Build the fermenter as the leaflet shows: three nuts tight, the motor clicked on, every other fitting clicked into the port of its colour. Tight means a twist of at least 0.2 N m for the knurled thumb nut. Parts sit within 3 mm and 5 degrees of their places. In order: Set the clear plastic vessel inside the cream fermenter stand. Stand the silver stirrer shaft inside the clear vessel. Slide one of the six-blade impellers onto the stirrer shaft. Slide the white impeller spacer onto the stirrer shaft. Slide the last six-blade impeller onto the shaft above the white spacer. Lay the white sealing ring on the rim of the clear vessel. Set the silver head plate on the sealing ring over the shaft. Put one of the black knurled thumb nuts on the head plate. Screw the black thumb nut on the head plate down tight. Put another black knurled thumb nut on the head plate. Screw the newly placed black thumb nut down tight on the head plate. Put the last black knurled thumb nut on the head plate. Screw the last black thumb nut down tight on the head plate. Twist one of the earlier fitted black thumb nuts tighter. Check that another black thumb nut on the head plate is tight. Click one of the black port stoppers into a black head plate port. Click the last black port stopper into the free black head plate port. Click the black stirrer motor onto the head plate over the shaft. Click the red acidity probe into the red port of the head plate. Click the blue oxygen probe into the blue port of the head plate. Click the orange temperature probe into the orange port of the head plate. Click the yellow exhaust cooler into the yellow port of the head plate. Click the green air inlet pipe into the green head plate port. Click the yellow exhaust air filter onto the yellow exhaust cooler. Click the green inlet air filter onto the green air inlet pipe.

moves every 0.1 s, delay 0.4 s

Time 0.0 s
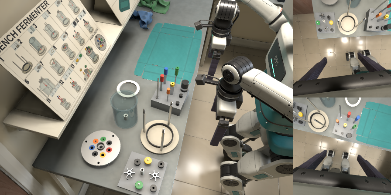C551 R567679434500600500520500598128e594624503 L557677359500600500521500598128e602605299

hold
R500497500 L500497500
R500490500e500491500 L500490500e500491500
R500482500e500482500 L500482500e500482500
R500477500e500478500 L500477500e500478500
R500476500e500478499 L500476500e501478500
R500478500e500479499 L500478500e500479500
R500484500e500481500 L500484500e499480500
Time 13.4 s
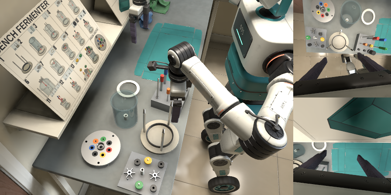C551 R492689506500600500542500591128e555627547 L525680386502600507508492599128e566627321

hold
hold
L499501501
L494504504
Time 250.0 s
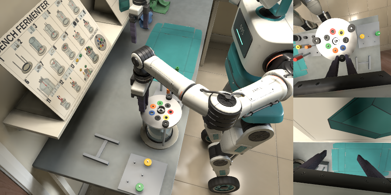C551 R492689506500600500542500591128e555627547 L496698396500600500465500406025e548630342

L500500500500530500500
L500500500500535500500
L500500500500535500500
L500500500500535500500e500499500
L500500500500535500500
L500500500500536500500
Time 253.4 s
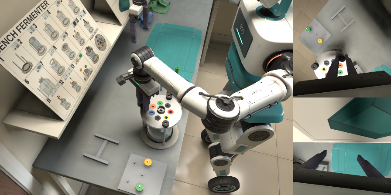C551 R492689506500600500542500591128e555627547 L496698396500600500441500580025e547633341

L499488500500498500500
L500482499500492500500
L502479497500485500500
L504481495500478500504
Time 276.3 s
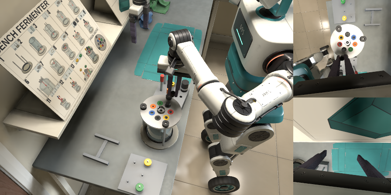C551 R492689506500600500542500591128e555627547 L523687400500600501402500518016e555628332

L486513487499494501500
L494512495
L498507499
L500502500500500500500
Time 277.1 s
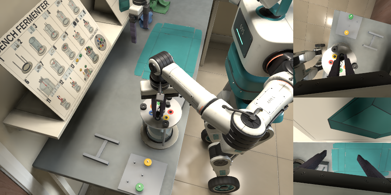C551 R492689506500600500542500591128e555627547 L510694384500600500400500491016e559631327

hold
L500502500501500500500
L501504500
L501505500
L500506500
L500506500
L500506500
hold
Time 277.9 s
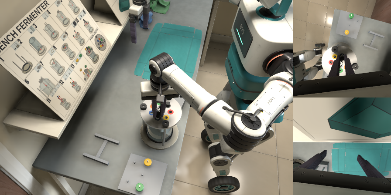C551 R492689506500600500542500591128e555627547 L510695384500600501400500491016e559632327

hold
hold
L500503500
L500507500
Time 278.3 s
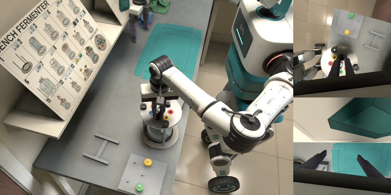C551 R492689506500600500542500591128e555627547 L510698384500600501400500491016e559633327

L500509500
L500510500
L500513500
L500516500
hold
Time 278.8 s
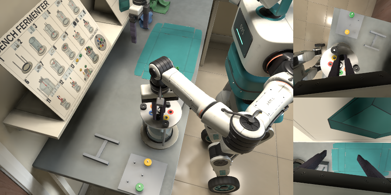C551 R492689506500600500542500591128e555627547 L510699384500600501400500491016e559633327

hold
L500511500
L500507500
L500502500
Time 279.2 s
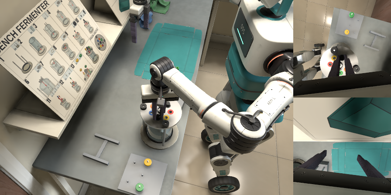C551 R493689506500600500542500591128e555627547 L510699384499600500400499491016e559634327

L500498500
hold
L500497500
hold
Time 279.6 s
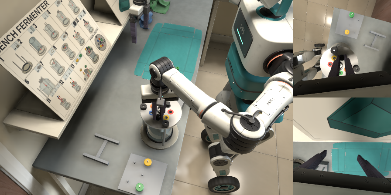C551 R492689506500600500542500591128e555627547 L510699384500600500400500491016e559634327

hold
L500500500
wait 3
L500500500500500500511
hold
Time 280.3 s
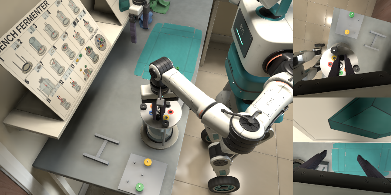C551 R492689506500600500542500591128e555627547 L510699384500600501400500491016e559634327

hold
hold
L501497500
L500489501
L502483506500499500500
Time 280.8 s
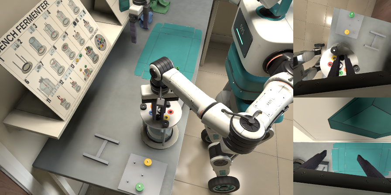C551 R492689506500600500542500591128e555627547 L510699384499600501400500491027e559634326

L508482518500498500500
L515484531500495500525
L520490542500491500500
L524497548500489499500
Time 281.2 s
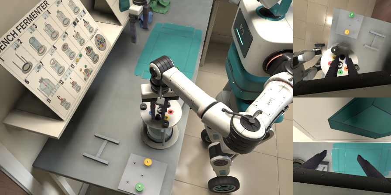C551 R492689506500600500542500591128e555627547 L510696385500600501400500491027e559632327

L525501550500488499500e481492527
L525504550500488500500e481492530
L526506549500488500500e481494533
L526509548501488499500e482496536
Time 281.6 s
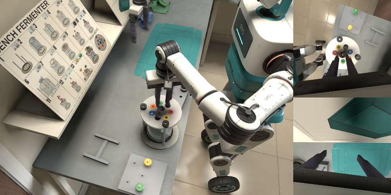C551 R492689506500600500542500591128e555627547 L517690399499600501402500481027e553629335

L527512548501490499500
L528514546500494500500
L529519544
L527524538501499500500
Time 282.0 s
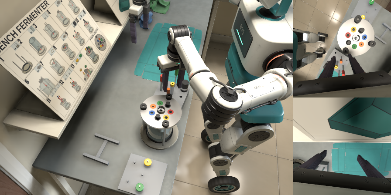C551 R492689506500600500542500591128e555627547 L529692421500600500407500464052e544626350

L522528528
L515528518
L508522509
L503514503
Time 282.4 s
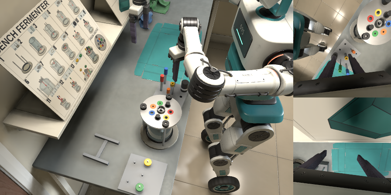C551 R492689506500600500542500591128e555627547 L543701443500600499410499456052e538627368

hold
L500501500
hold
hold
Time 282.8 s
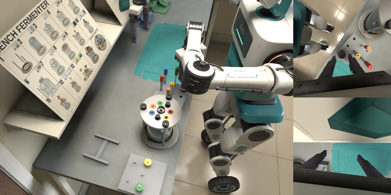C551 R492689506500600500542500591128e555627547 L547710448500600500410500456052e537632374

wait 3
L499507499
L499514498
L499518499
L500519500
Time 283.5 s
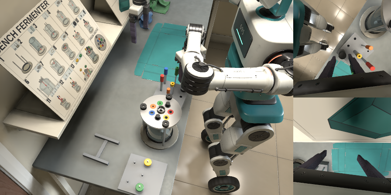C551 R492689506500600500542500591128e555627547 L547711448500600500410500456052e537633374

L500514500
L500508500
hold
hold
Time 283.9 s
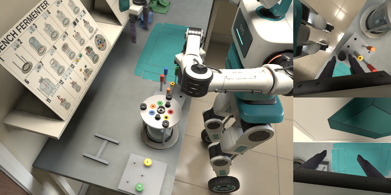C551 R492689506500600500542500591128e555627547 L547717447500600500410500456052e536637374

L500500500500500500471
hold
hold
hold
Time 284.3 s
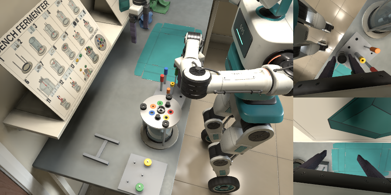C551 R492689506500600500542500591128e555627547 L547720447500600500410500456052e536638374

hold
L499500500
hold
hold
hold
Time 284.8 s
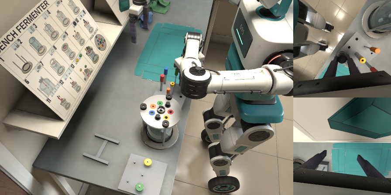C551 R492689506500600500542500591128e555627547 L547720447500600500410500456035e536638374

L500491500
L500481498
L503470489
L506462477
L505462465
L502467457e515481455
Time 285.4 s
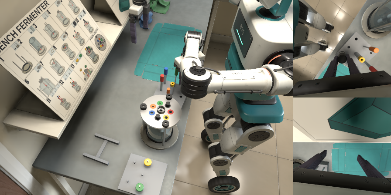C551 R492689506500600500542500591128e555627547 L547717447500600500410500456035e536636374

L496470454e519485453
L490471454e523488452
L482473456
L475473458499501500500
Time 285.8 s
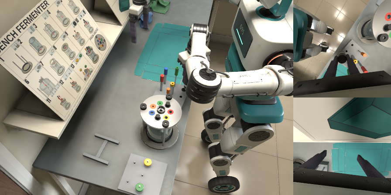C551 R492689506500600500542500591128e555627547 L548701433500600501410500456035e541627358

L468474461
L463476465
L460479468
L458482470
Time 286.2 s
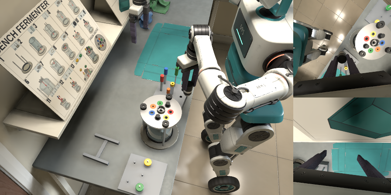C551 R492689506500600500542500591128e555627547 L541689414500600501410500457035e551624339

L461491474
L466500479
L478507487
L490510495
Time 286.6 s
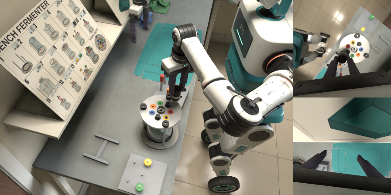C551 R492689506500600500542500591128e555627547 L524680399501600500410501457035e556624332

L497507499
hold
hold
hold
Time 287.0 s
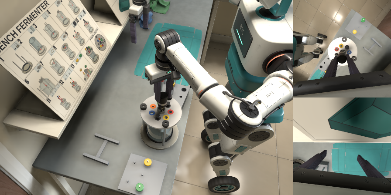C551 R492689506500600500542500591128e555627547 L514682393500600500410500457035e556626332

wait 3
L501501499
L501503499e501499499
L501505499e501497500
L501505500
L500505500
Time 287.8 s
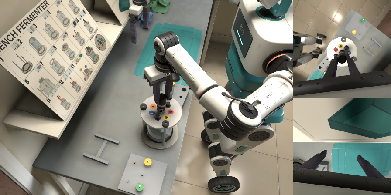C551 R492689506500600500542500591128e555627547 L514683393500600500410500457035e556626332

L500505500
hold
hold
L500500500499500499500
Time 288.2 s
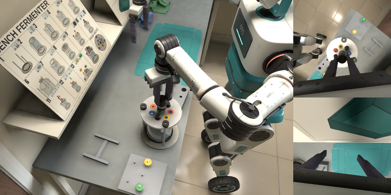C551 R492689506500600500542500591128e555627547 L514685393500600500410500457035e556626331

hold
hold
L501503499
L501506499
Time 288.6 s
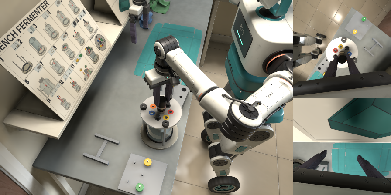C551 R492689506500600500542500591128e555627547 L514686393500600500410500457034e556627331

L500508499
L500509499
L500513499
L500516499
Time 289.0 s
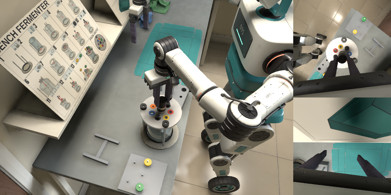C551 R492689506500600500542500591128e555627547 L514687393500600500410500457034e556627331

hold
hold
L501511499
L501507499
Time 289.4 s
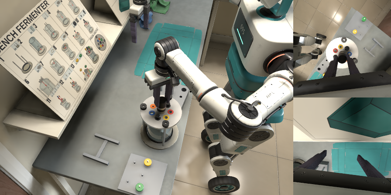C551 R493689506500600500542500591128e555627547 L514687393500600500410500457035e556627331

L501502499
L501498499
hold
L501497499
hold
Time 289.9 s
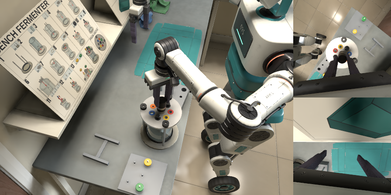C551 R492689506500600500542500591128e555627547 L514687393500600500410500457034e556627331

hold
L500499500500500500500
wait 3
L501500500500500500513
hold
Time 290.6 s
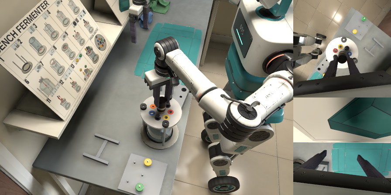C551 R492689506500600500542500591128e555627547 L514687393500600500409500457034e556627331

hold
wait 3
L499497500
L499489500
L500482502
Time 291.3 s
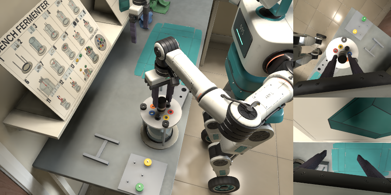C551 R492689506500600500542500591128e555627547 L514687393500600500409500458047e556627331

L501477506
L501479515500500500483
L502491530
L503505542
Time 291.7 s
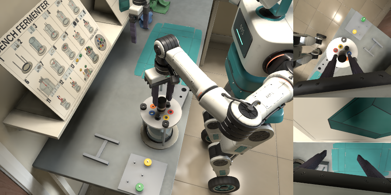C551 R492689506500600500542500591128e555627547 L514683394500600500409500457047e556626332

L503515547
L504520548
L504522548501500500500e482503535
L504522548e484502537
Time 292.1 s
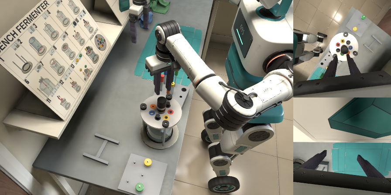C551 R492689506500600500542500591128e555627547 L515679405500600500409500458030e550623340

L504521549
L503520546
L503519540
L502517530
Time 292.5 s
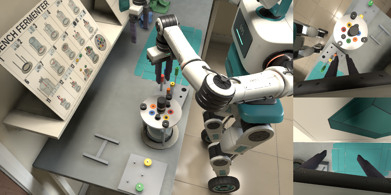C551 R492689506500600500542500591128e555627547 L517688427500600500410500457030e542624356

L501514518
L501510508
L500504503
hold
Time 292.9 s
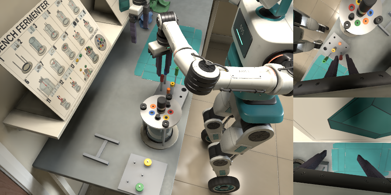C551 R492689506500600500542500591128e555627547 L518696444500600500410500457030e538627372

hold
hold
hold
hold
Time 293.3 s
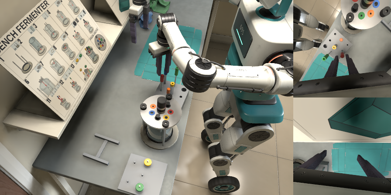C551 R492689506500600500542500591128e555627547 L518699447500600500410500457030e537629374

hold
L499507500
L499513499
L499516499500499499500
L500515500
L500512500500500500500
L500508500
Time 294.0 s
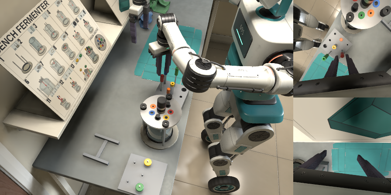C551 R492689506500600500542500591128e555627547 L518701447500600500410500457030e537630373

hold
hold
L500500500500500500477
hold
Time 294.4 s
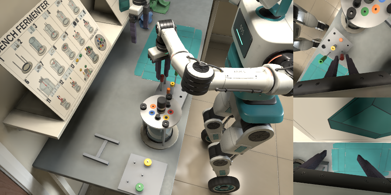C551 R492689506500600500542500591128e555627547 L518706446500600500410501457030e537633374

hold
hold
hold
hold
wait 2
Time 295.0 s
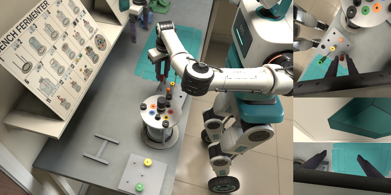C551 R492689506500600500542500591128e555627547 L518707446500600500410501457027e537633374

L500492500
L500482500
L500470500
L500461500
L502454498
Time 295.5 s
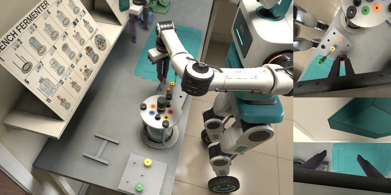C551 R492689506500600500542500591128e555627547 L518706446500600500410500457016e537632374

L505452496
L508451490
L510453482500499499500
L510458472
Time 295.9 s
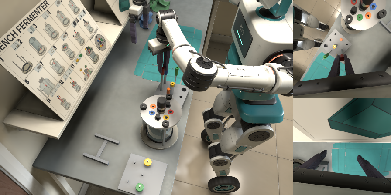C551 R492689506500600500542500591128e555627547 L518690446500600500410501457016e538625373

L509464464499498500500
L506470458499491500500
L504475454499483499500e521482463
L502481450500479499500e525482461
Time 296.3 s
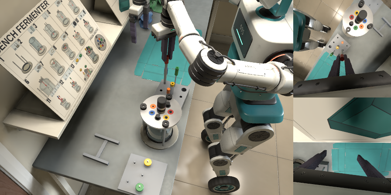C551 R492689506500600500542500591128e555627547 L522669438501600501410501456016e542616366

L501486449500478500500e525491461
L500491448499478500500e523500463
L499497449499479499500e522504466
L499506457499482500500
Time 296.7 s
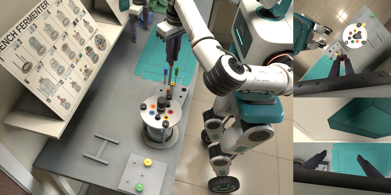C551 R492689506500600500542500591128e555627547 L524658418501600501422501438016e551609350

L499513466499487500500
L499514480499493500500
L500513492
L500507499
